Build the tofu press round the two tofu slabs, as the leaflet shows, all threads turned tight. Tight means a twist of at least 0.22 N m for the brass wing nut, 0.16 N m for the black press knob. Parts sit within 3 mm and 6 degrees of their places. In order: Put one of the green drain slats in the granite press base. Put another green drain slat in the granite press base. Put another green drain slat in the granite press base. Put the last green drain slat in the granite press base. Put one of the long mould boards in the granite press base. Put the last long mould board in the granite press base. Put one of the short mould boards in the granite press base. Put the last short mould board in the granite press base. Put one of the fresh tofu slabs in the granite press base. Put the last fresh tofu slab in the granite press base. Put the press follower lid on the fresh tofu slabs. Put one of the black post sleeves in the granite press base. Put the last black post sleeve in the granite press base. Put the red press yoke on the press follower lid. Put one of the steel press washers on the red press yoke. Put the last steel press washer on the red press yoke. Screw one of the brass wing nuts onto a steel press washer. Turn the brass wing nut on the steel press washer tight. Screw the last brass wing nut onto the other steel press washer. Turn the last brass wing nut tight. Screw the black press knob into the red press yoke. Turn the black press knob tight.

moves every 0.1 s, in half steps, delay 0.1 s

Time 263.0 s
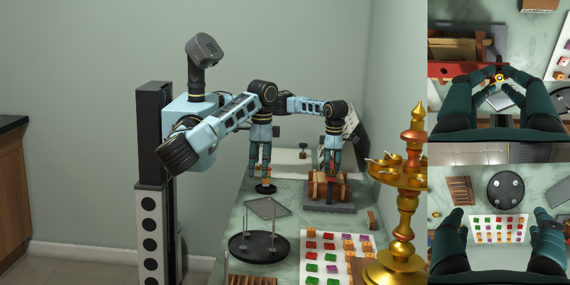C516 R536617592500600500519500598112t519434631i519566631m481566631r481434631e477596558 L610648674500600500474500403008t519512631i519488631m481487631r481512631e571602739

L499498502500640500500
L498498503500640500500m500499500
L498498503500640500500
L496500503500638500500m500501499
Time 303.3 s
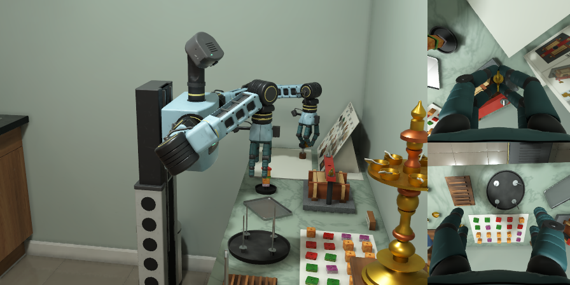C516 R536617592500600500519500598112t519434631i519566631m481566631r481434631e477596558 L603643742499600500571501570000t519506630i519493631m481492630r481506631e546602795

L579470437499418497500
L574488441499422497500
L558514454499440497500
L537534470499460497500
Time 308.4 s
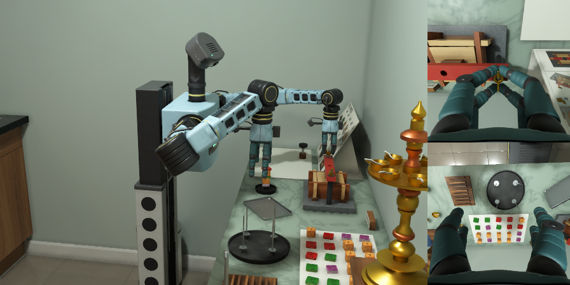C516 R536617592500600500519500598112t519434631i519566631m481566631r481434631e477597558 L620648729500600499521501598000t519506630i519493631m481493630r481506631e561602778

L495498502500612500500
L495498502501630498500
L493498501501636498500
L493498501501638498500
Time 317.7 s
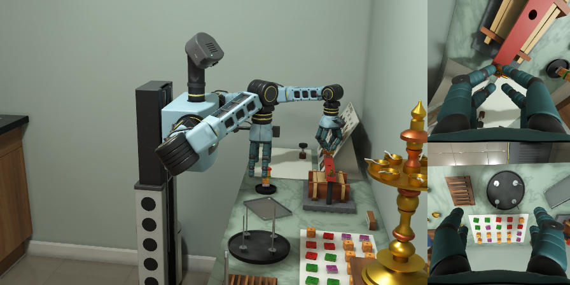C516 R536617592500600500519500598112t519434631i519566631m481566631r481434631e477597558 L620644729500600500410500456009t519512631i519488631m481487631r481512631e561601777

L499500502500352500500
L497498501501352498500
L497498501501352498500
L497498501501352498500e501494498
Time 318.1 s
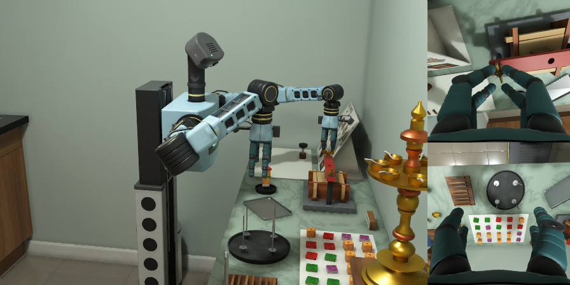C516 R536617592500600500519500598112t519434631i519566631m481566631r481434631e477596558 L620644729500600500477500403008t519512631i519488631m481487631r481512631e561601777

L497500501500352500500
L497500501500352500500
L497500501500352500500
L499498502500352500500
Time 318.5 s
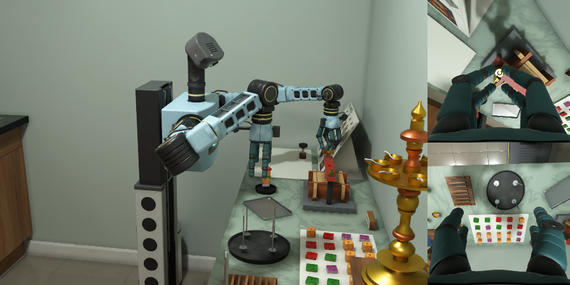C516 R536617592500600500519500598112t519434631i519566631m481566631r481434631e477596558 L620644729500600500560500420008t519512631i519488631m481487631r481512631e561601777

L499502502500360500500
L497514501500404500500
L497526501500462500500
L497526501500536500500
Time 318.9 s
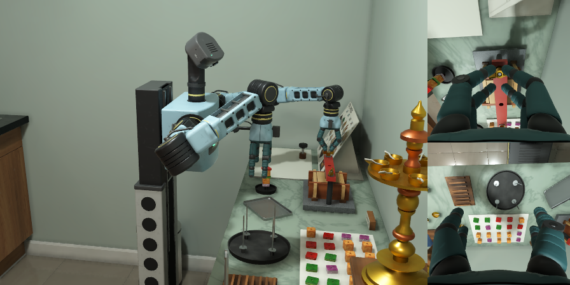C516 R536617592500600500519500598112t519434631i519566631m481566631r481434631e477596558 L620645729500600500598500480008t519512631i519488631m481487631r481512631e561601777

L499516502500594500500
L499506502500630500500e501500498
L497502501500644500500
L497500501498646499500
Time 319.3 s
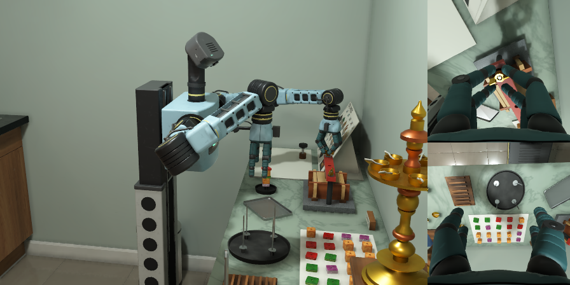C516 R536617592500600500519500598112t519434631i519566631m481566631r481434631e477596558 L620648729500600500575500433008t519512631i519488631m481488631r481512631e561602777

L497500501498648499500
L497500501500648500500t500501500
L497498501500648500500
L497498501500646500500
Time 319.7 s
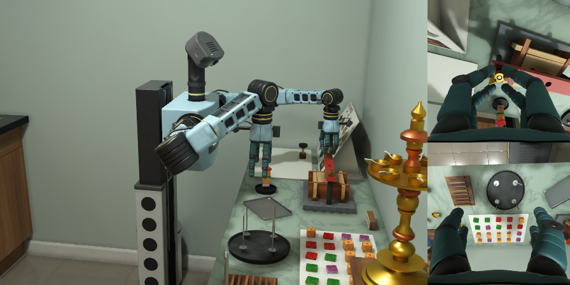C516 R536617592500600500519500598112t519434631i519566631m481566631r481434631e476596558 L620648729500600500497500400008t519512631i519488631m481488631r481512631e561603777

L497498501500646500500
L497498501500648500500e497494501
L497498501500648500500
L497498501500648500500
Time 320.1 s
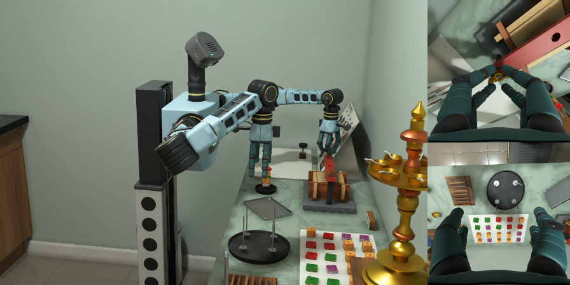C516 R536617592500600500519500598112t519434631i519566631m481566631r481434631e476596558 L620648729500600500421500438008t519512631i519488631m481488631r481512631e561603777

L496500503500646500500
L496500503500646500500t499502500
L496498503499630502500
L496484503499550502500
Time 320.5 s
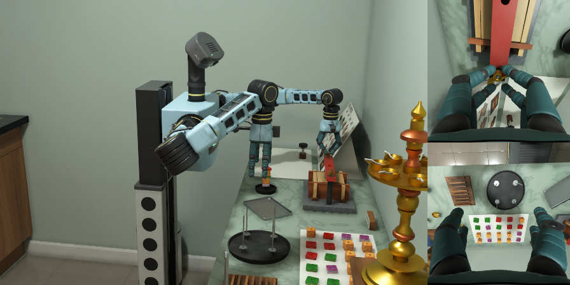C516 R536617592500600500519500598112t519434631i519566631m481566631r481434631e477596558 L620648728500600500402500520008t519512631i519488631m481488631r481512631e561602777

L499470502500458500500
L499470502500388500500
L499482502500360500500
L497494501500352500500t501499500e502494497
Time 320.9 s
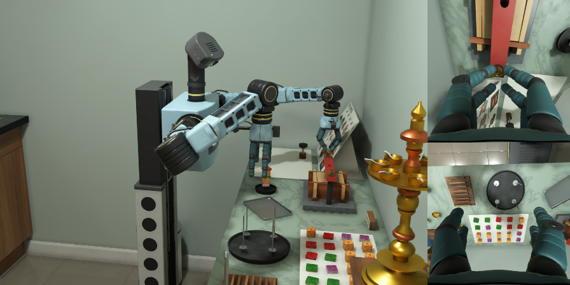C516 R536617592500600500519500598112t519434631i519566631m481566631r481434631e477596558 L620644729500600500400500498010t518514631i519488631m481488631r481512631e561601777

L497498501501352498500
L497500501501352498500
L497500501500352500500
L499500502500352500500
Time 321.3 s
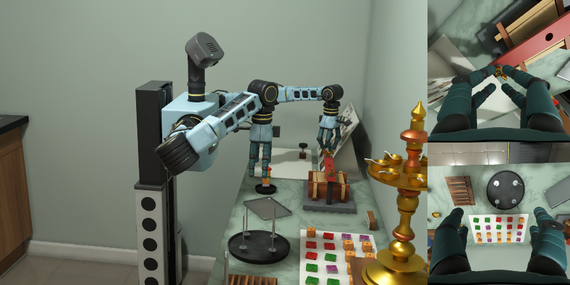C516 R536617592500600500519500598112t519434631i519566631m481566631r481434631e477596558 L620644729500600500438500422009t519513631i519488631m481488631r481512631e561601777

L499498502500352500500
L499498502501352498500e502492497
L497498501501352498500
L497500501500352500500
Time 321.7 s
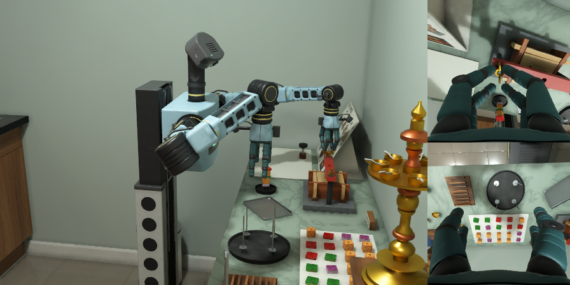C516 R536617592500600500519500598112t519434631i519566631m481566631r481434631e477596558 L620644729500600500520500402009t519513631i519488631m481488631r481512631e561601777

L497498501500352500500
L497500501500352500500
L497502501500360500500
L497514501500404500500
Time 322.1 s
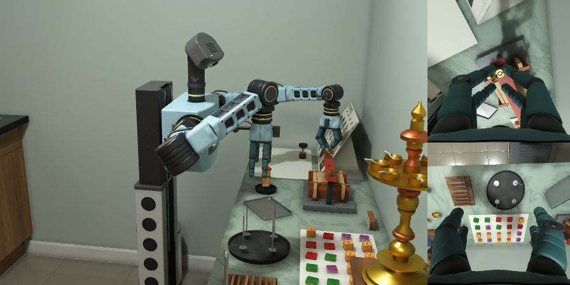C516 R536617592500600500519500598112t519434631i519566631m481566631r481434631e477597558 L620644729500600500588500453009t519513631i519488631m481488631r481512631e561600777

L499524502
L499522502500488500500
hold
L497504501
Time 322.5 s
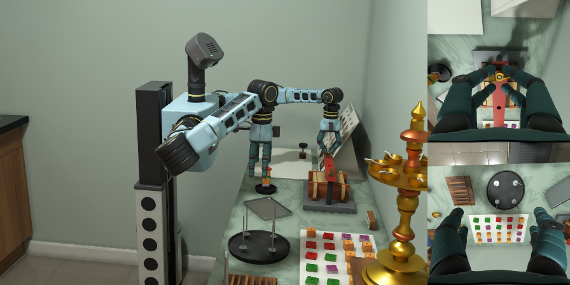C516 R536617592500600500519500598112t519434631i519566631m481566631r481434631e477597558 L620647729500600500598500482009t519513631i519488631m481488631r481512631e561601777

hold
hold
L497502501500548500500
L497504501500598500500
L499502502500634500500
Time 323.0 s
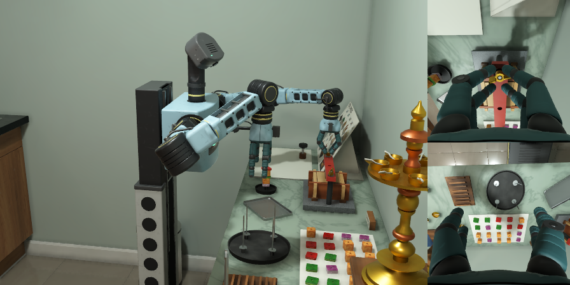C516 R536617592500600500519500598112t519434631i519566631m481566631r481434631e477597558 L620648729500600500597500476009t519513631i519488631m481488631r481512631e561602777

L499500502500644500500
L499500502498646499500e500498500
L497500501498646499500t499500500
L497500501498648499500
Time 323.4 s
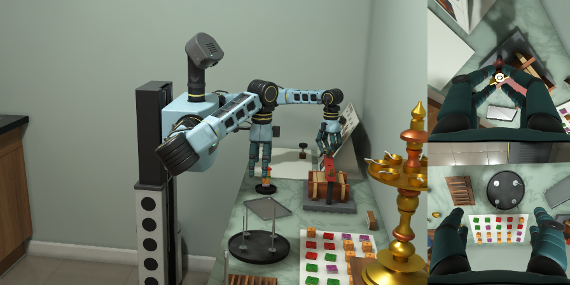C516 R536617592500600500519500598112t519434631i519566631m481566631r481434631e477597558 L620648729500600500549500413009t519513631i519488631m481488631r481512631e561602777

L497500501500648500500
L497498501500648500500
L497498501500646500500
L497498501500646500500t500500501
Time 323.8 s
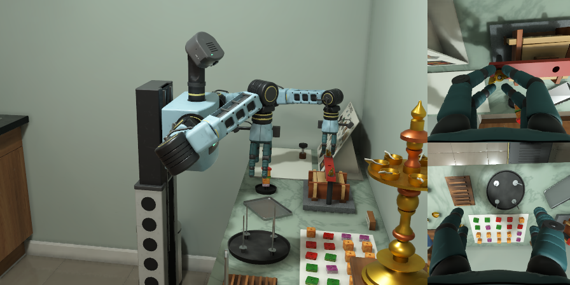C516 R536617592500600500519500598112t519434631i519566631m481566631r481434631e477596558 L620648729500600500465500406008t518512631i519488631m481488631r481512631e561602777

L497500501500648500500
L496500503500648500500t500501501
L496500503500648500500e501498498
L496498503500646500500
